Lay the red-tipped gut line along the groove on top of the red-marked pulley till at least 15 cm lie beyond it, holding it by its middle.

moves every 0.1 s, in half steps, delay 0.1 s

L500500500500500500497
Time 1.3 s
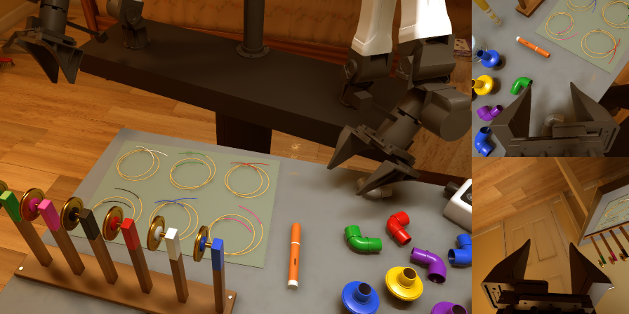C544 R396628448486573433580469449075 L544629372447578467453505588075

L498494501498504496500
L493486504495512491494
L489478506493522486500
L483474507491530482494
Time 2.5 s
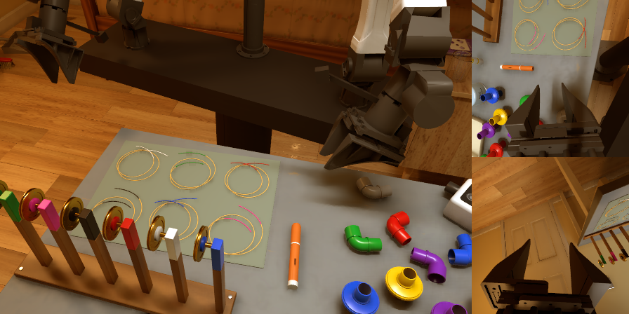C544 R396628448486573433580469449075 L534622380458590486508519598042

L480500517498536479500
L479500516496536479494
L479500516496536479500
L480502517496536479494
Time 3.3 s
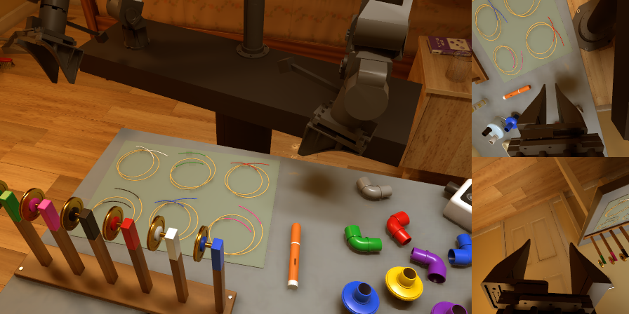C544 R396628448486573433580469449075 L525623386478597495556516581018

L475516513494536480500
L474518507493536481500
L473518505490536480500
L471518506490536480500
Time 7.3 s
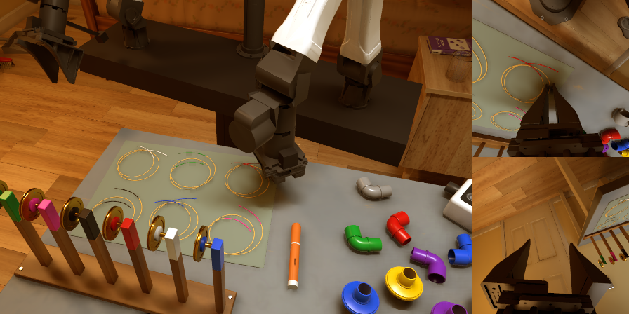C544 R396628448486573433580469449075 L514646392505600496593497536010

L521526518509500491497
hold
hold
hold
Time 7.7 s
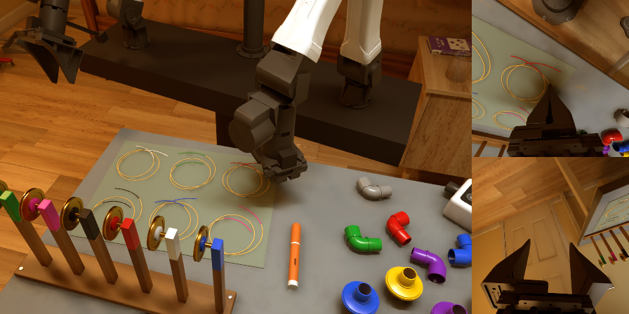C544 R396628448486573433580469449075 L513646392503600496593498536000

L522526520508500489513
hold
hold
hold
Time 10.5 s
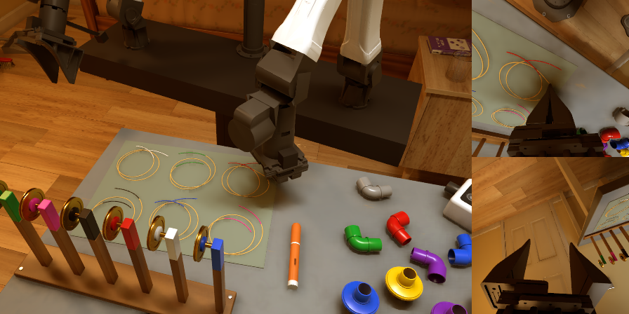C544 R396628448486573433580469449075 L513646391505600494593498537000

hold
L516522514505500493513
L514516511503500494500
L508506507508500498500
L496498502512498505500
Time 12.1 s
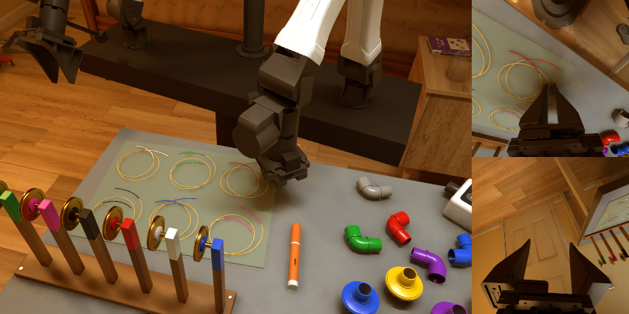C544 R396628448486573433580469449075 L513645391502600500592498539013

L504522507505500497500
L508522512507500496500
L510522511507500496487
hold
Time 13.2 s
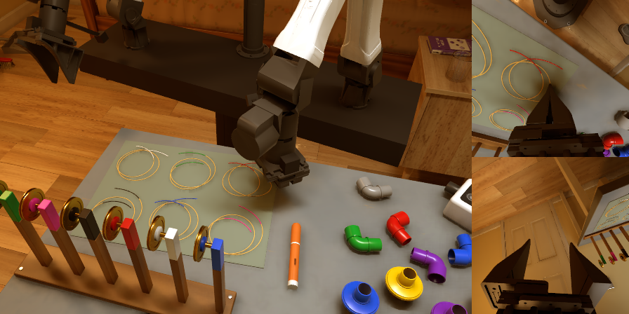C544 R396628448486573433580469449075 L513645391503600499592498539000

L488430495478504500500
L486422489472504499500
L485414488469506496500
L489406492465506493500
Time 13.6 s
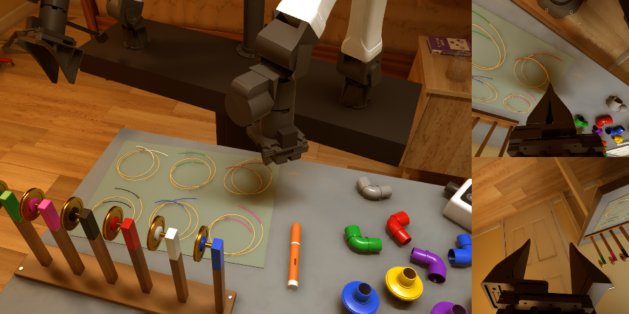C544 R396628448486573433580469449075 L511632390504599484593502536000

L490400498464506492500
L491400500461506491500
L491406500460506492500
L496412500460508492500
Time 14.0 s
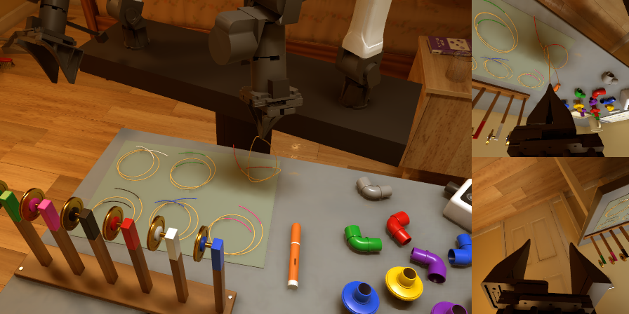C544 R396628448486573433580469449075 L509615390508591460595505530000

L497414499460508492500
L496414497459506494500
L496414497459506494500
L497414499459506494500
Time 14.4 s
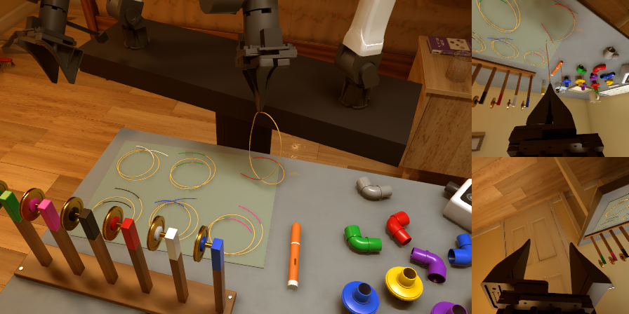C544 R396628448486573433580469449075 L508603390510580440597506524000

L497416499460508492500
L494424501460508489500
L488430499461508486500
L482430496463510485500
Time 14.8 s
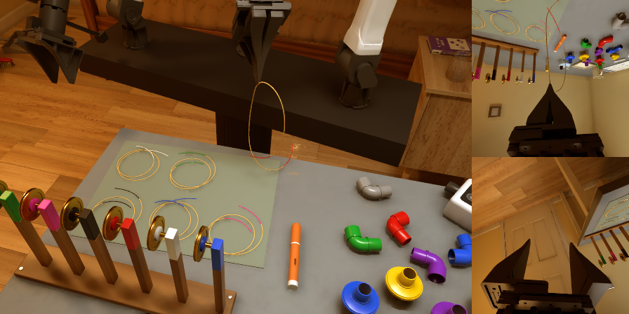C544 R396628448486573433580469449075 L506587390510559420599505516000

L477428490464512487500
L464430483466514491500
L453436475471514492500
L439448464479516495500
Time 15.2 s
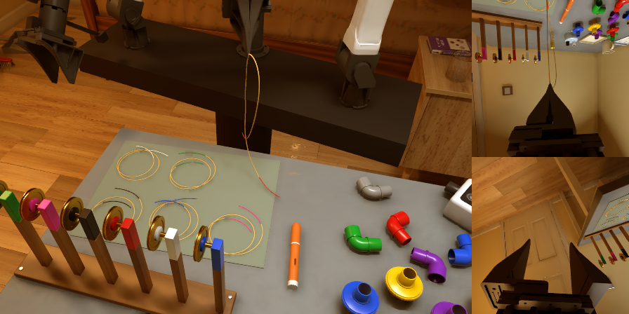C544 R396628448486573433580469449075 L500575387505540408600501506000

L430456453486516498500
L423464443491518500500
L417470435498518501500
L408478431503520501500
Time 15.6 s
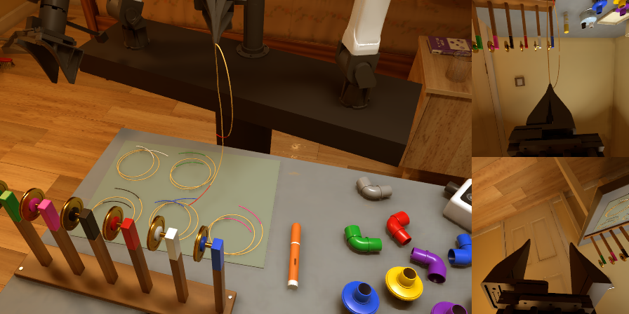C544 R396628448486573433580469449075 L486569378495535407600499494000

L402486429507522501500
L409494433512520501500
L419500440512518498500
L433500449511516499500
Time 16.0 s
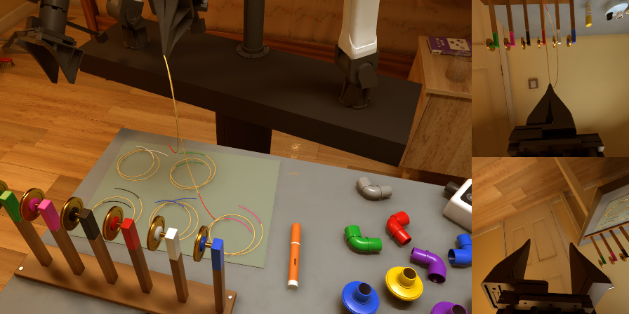C544 R396628448486573433580469449075 L472567367485541410599499483000

L447502458510514497500
L458504468508510498500
L467506476505506497500
L481508485505504497500
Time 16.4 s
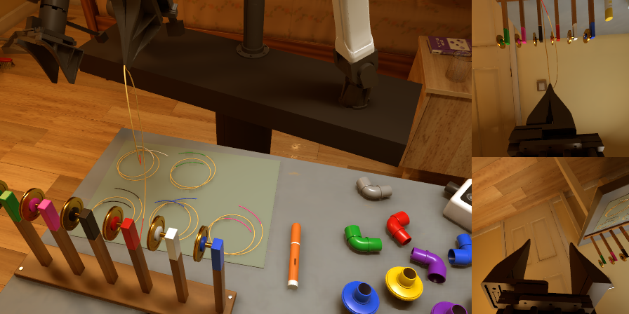C544 R396628448486573433580469449075 L462566360478544413597501476000

hold
hold
hold
hold
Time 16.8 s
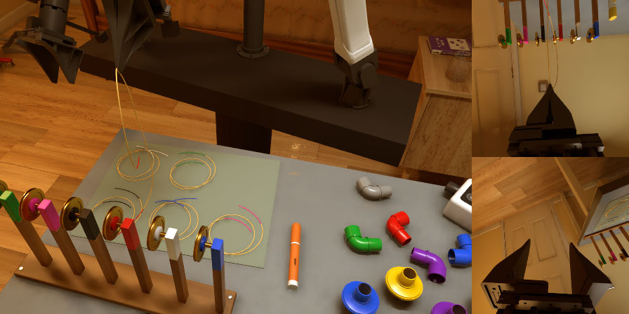C544 R396628448486573433580469449075 L460566359477545414597501475000

hold
hold
hold
hold
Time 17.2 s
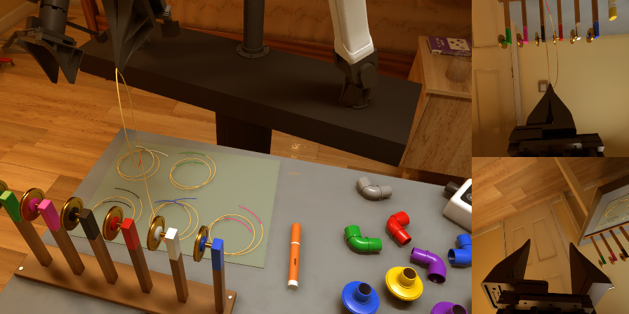C544 R396628448486573433580469449075 L460566359477545414597501475000

hold
hold
hold
hold
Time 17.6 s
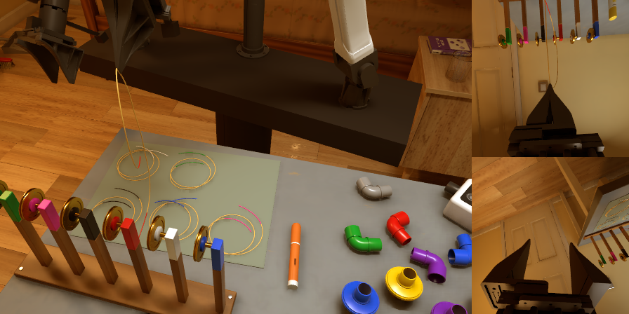C544 R396628448486573433580469449075 L460566359477545414597501475000

hold
hold
hold
hold
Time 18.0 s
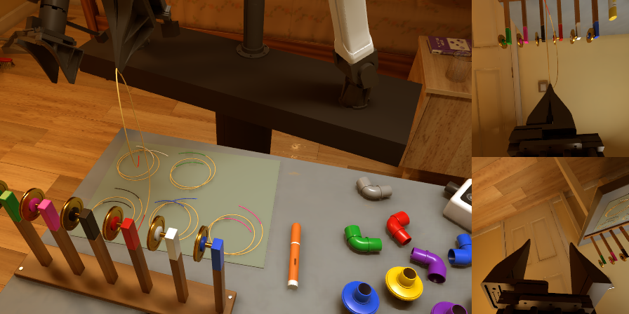C544 R396628448486573433580469449075 L460566359477545414597501475000

hold
hold
hold
hold
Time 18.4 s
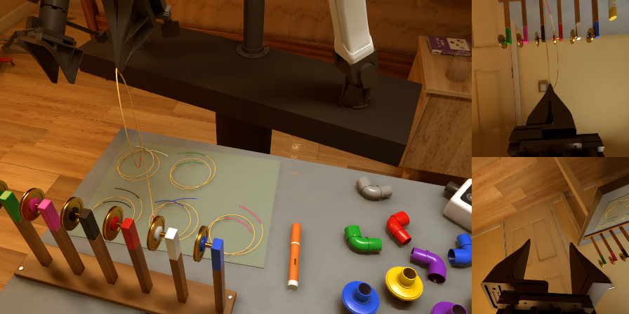C544 R396628448486573433580469449075 L460566359477545414597501475000

hold
hold
hold
hold
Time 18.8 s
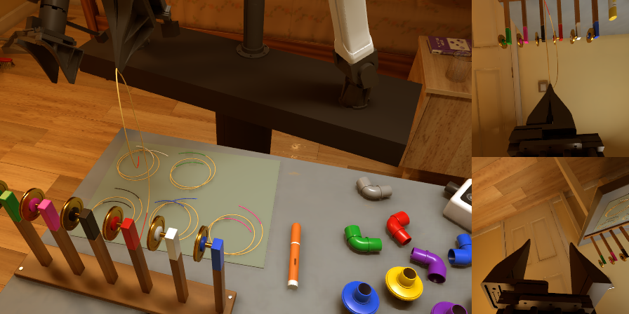C544 R396628448486573433580469449075 L460566359477545414597501475000

hold
hold
hold
hold
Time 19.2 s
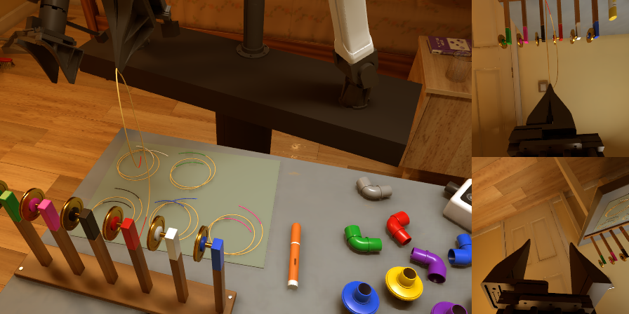C544 R396628448486573433580469449075 L460566359477545414597501475000

hold
hold
hold
hold
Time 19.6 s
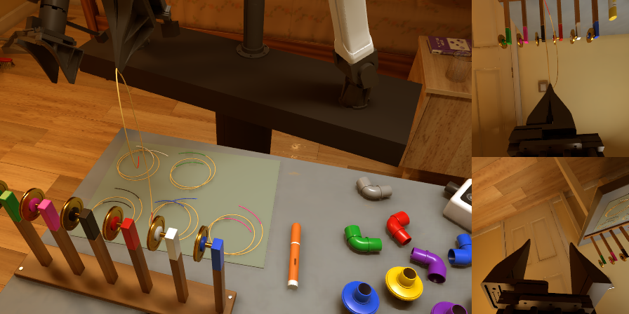C544 R396628448486573433580469449075 L460566359477545414597501475000

hold
hold
hold
hold
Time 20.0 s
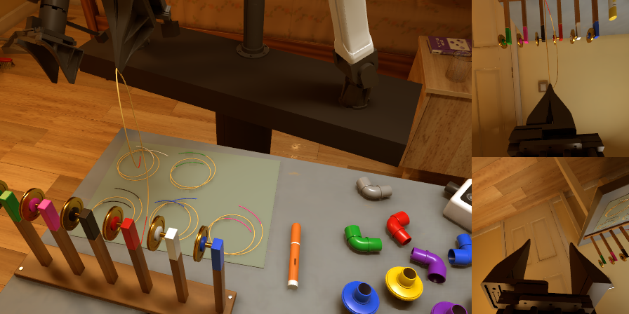C544 R396628448486573433580469449075 L460566359477545414597501475000

hold
hold
hold
hold
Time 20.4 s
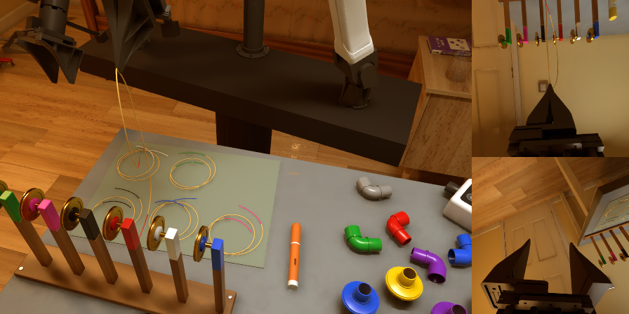C544 R396628448486573433580469449075 L460566359477545414597501475000

hold
hold
hold
hold
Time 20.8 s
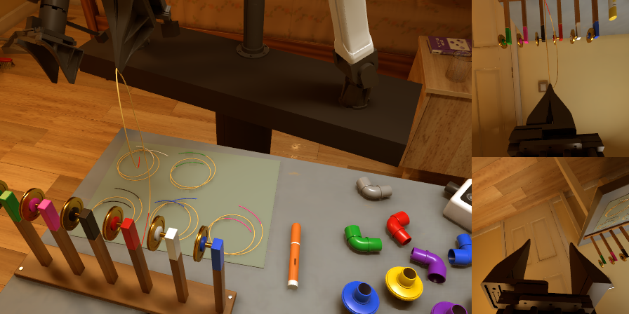C544 R396628448486573433580469449075 L460566359477545414597501475000

hold
hold
hold
hold
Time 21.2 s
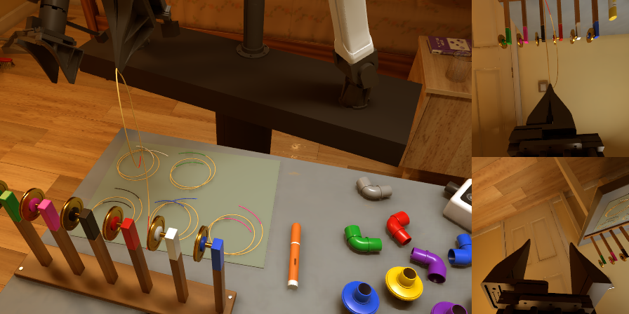C544 R396628448486573433580469449075 L460566359477545414597501475000

hold
hold
hold
hold
hold
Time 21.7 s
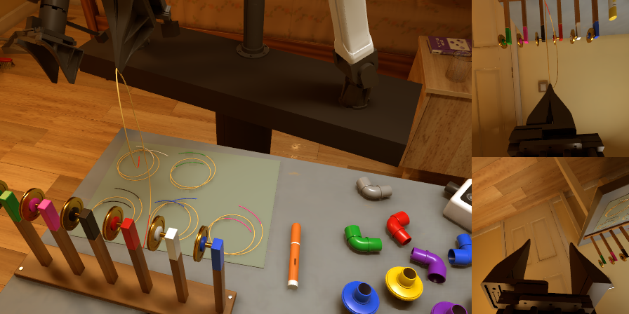C544 R396628448486573433580469449075 L460566359477545414597501475000

hold
hold
hold
hold
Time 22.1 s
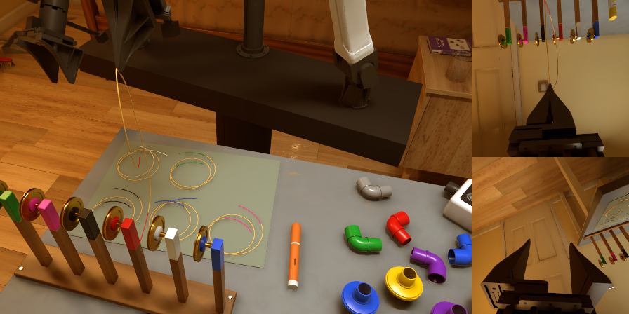C544 R396628448486573433580469449075 L460566359477545414597501475000

hold
hold
hold
hold
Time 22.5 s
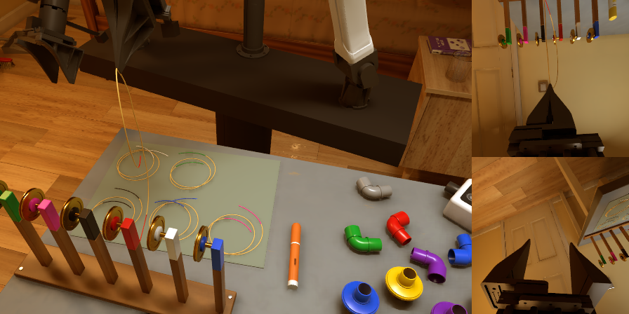C544 R396628448486573433580469449075 L460566359477545414597501475000

hold
hold
hold
hold
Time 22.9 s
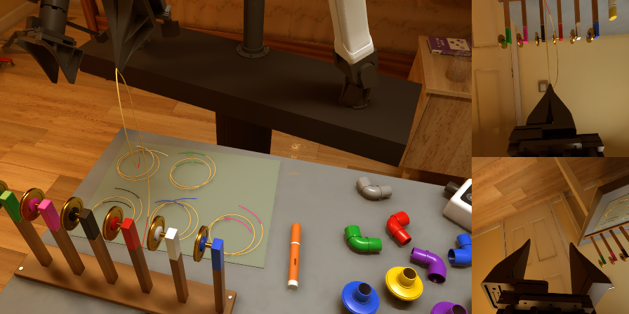C544 R396628448486573433580469449075 L460566359477545414597501475000

hold
hold
hold
hold
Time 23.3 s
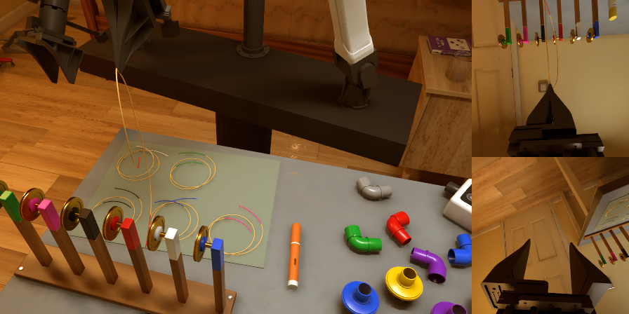C544 R396628448486573433580469449075 L460566359477545414597501475000

hold
hold
hold
hold
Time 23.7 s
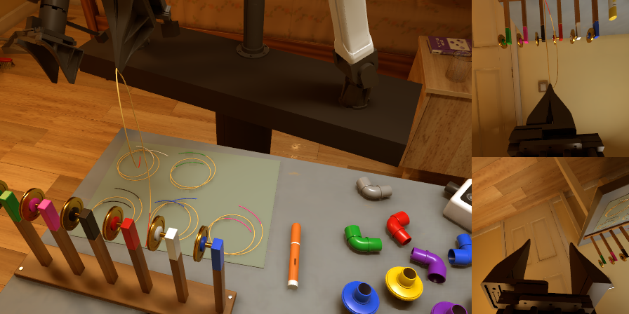C544 R396628448486573433580469449075 L460566359477545414597501475000

hold
hold
hold
hold
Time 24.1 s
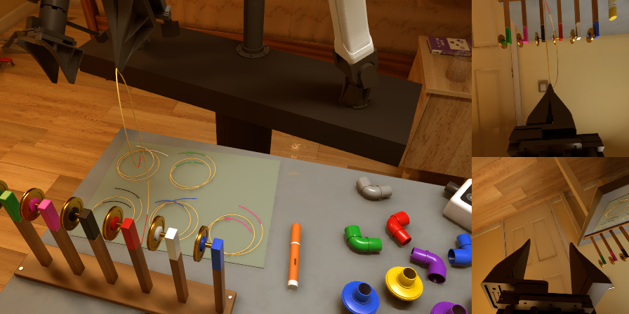C544 R396628448486573433580469449075 L460566359477545414597501475000

hold
hold
L501500493500508500500
L504492487499514503500
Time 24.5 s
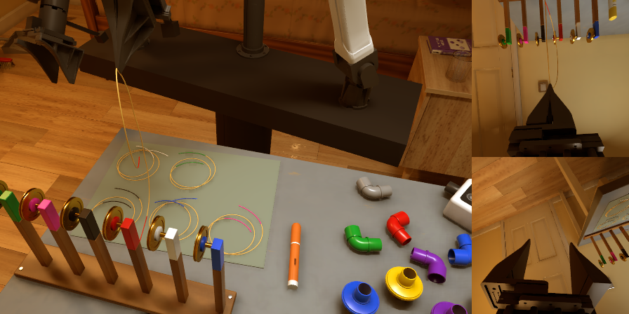C544 R396628448486573433580469449075 L460566359476545414596501474000

L505492479499520503500
L503494471499524503500
L495502455502526504500
L487510441504526503500
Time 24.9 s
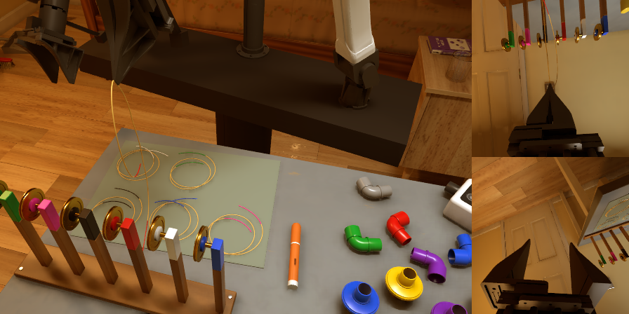C544 R396628448486573433580469449075 L460569354466546418592500462000

L484514434504526503500
L478522432504524500500
L480530436505520497500
L485534440507516496500
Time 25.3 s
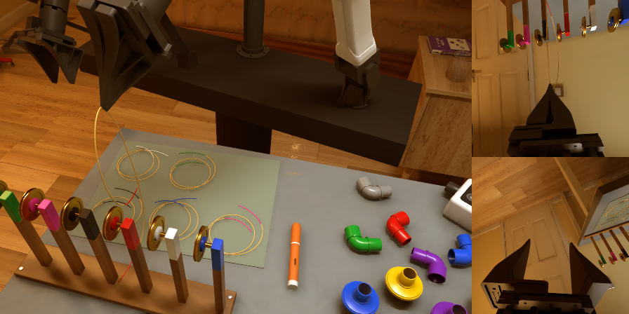C544 R396628448486573433580469449075 L457571341453549427585502447000

L491536448506510495500
L497534459506506495500
L502540470506502495500
L510546479
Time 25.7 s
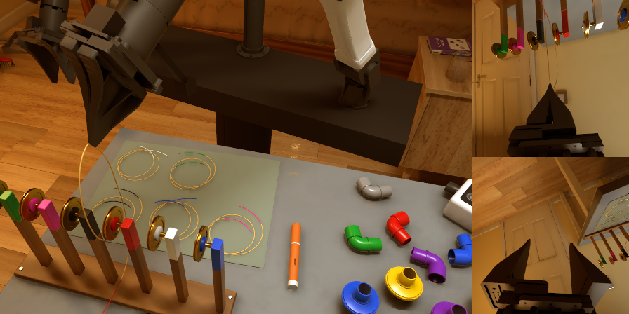C544 R396628448486573433580469449075 L456576334451552430582502443000

L514536488504502498500
L518528495503502501500
L516524501503502501500
L513528502503502501500
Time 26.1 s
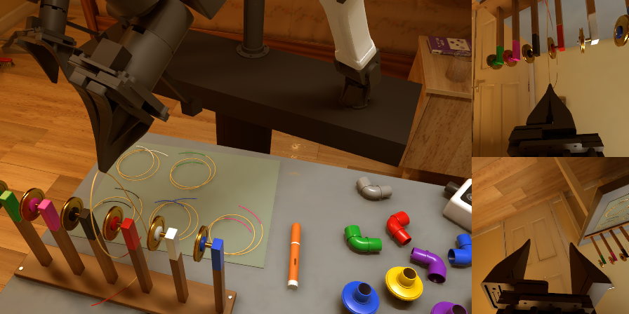C544 R396628448486573433580469449075 L459586332452556432583503444000

L504540500503500501500
L501548497504500500500
L500520496500500504500
L498494496497500506500
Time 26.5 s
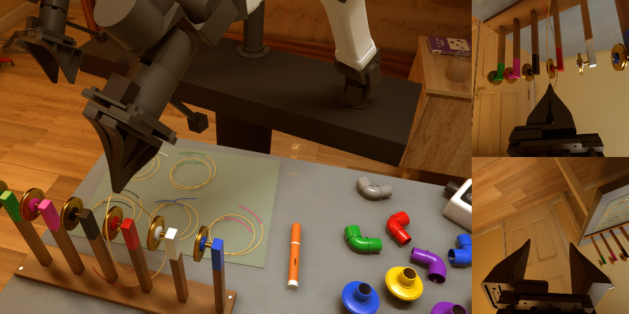C544 R396628448486573433580469449075 L459593332453558434583503444000

L501494502498500505500
hold
hold
hold
